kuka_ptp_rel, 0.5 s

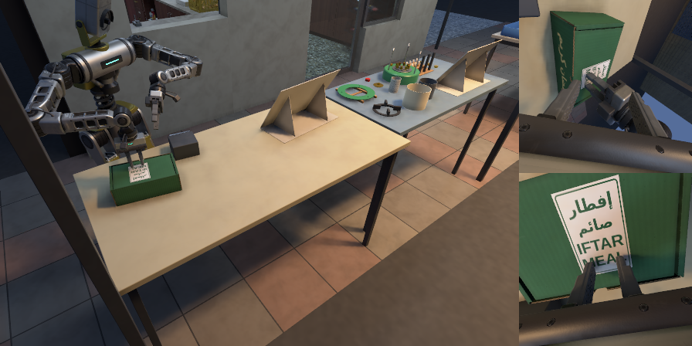R joints 72 56 -80 102 -102 87 85, 444 -272 103, 2 -2 -100, -64 -77 0, 31. L joints 72 19 -79 109 -131 52 136, 442 -127 216, 39 -70 -59, 48 -40 78, 70. Torso joints 467. Base. Camera 1387 -950 881, -37 69 -62, 88 47 -1

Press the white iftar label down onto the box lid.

R: PTP_REL {A1 -0.96, A2 0.02, A3 -0.22, A4 1.52, A5 -0.83, A6 -0.55, A7 1.56}
L: PTP_REL {A1 -0.05, A2 0.01, A3 -0.02, A4 0.01, A5 -0.06, A6 -0.03, A7 0.00}
